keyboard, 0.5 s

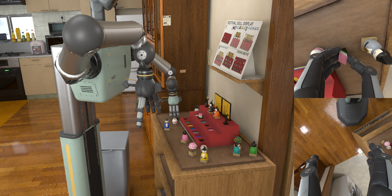R -15 358 902, 0 100 0, 36 0 93, 126, tips 0 -75 145, 23 74 147, 0 74 147, -23 74 147. L 177 680 1720, 10 99 -2, 21 0 98, 18, tips 0 18 145, 23 -15 147, 0 -18 147, -23 -13 145. Base. Camera 727, -1 30 95, 100 4 0

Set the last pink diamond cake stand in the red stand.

L> d4 r20 s7 e3 x15
